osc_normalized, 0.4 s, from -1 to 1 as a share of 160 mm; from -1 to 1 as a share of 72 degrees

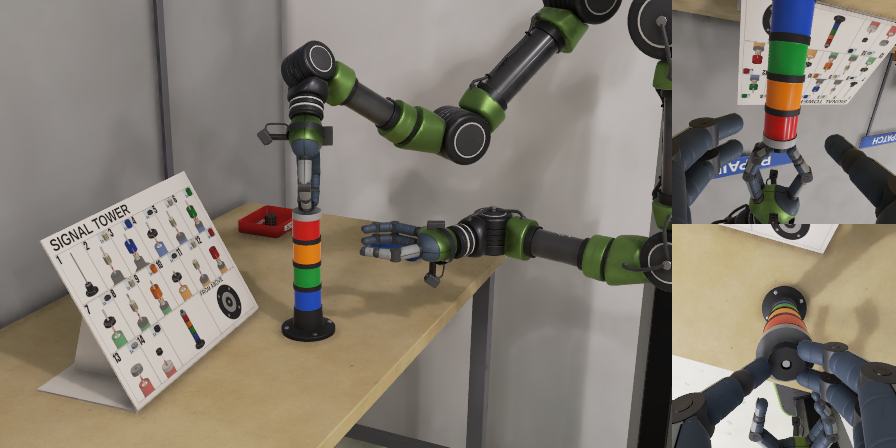R 640 42 252, 0 0 -100, -13 -99 0, 18, tips 0 -17 144, 12 18 146, -12 16 146. L 531 57 173, 99 -14 0, 14 99 -1, 65, tips 0 42 146, 12 -40 146, -12 -40 146. Base. Camera 715 1618 744, -7 -94 -32, -100 8 -1

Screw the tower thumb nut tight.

[0.000, 0.000, 0.005, -0.004, -0.002, -0.387, 0.99, 0.000, 0.000, 0.000, 0.000, 0.000, 0.000, 0.000, 0.000, 0.000, -0.002, 0.003, 0.001, 0.000, 0.000, 0.000, -0.03, 0.000, 0.000, 0.000, 0.000, 0.000, 0.000, 0.000, 0.000, 0.000, 0.000, 0.000, 0.000]
